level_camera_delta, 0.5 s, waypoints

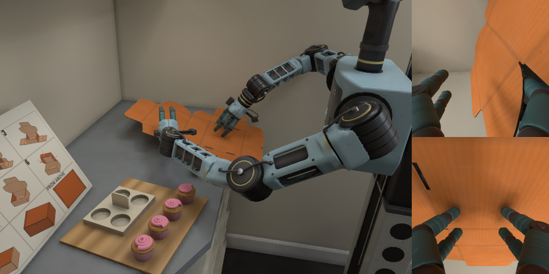R 81 567 1228, -57 82 9, -16 0 -99, 58, tips 19 -37 131, 19 37 131, -19 37 131, -19 -37 131. L -124 508 1115, -16 15 97, 2 99 -15, 94, tips 19 55 131, 19 -55 131, -19 -55 131, -19 55 131. Base. Camera 1463, 1 45 89, 100 -3 0

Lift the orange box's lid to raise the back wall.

R499516500501500503499t500500500i500500500m500500500r500501500 L500500500500500500499t500499500i500499500m500500500r500500500 B500500500
